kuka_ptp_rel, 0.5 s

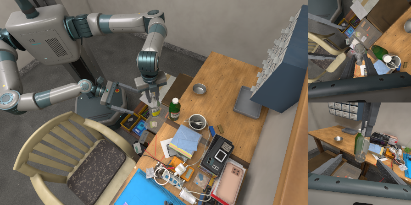R joints 80 -11 -94 89 -150 37 -122, 530 435 161, 31 85 -42, 94 -35 0, 128. L joints 108 67 -97 88 -83 100 -153, 580 538 226, -1 -1 -100, -10 99 -1, 30. Torso joints 612. Camera 998 509 884, -51 4 -86, 20 98 -7

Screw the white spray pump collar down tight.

R: PTP_REL {A1 1.47, A2 5.58, A3 1.54, A4 10.55, A5 -0.30, A6 4.86, A7 2.07}
R: GRIP(128.0)
L: PTP_REL {A1 -4.31, A2 -10.00, A3 -0.96, A4 -23.62, A5 -1.45, A6 -3.72, A7 -5.24}
L: GRIP(20.9)
